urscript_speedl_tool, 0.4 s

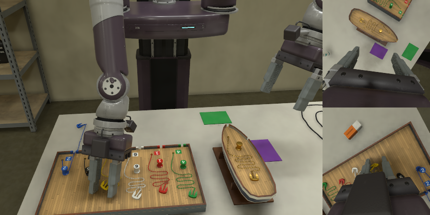R -128 460 411, -12 87 -47, -97 1 25, 33. L 283 312 556, -32 93 -20, -41 5 91, 94. Camera 493, 0 52 85, 100 0 0

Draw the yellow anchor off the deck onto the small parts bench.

speedl(in_tool([0.000, -0.002, -0.001, 0.00, 0.00, 0.00]), a=5) # right
rq_move(223) # right
speedl(in_tool([0.000, 0.000, 0.000, 0.00, 0.00, 0.00]), a=5) # left
rq_move(0) # left
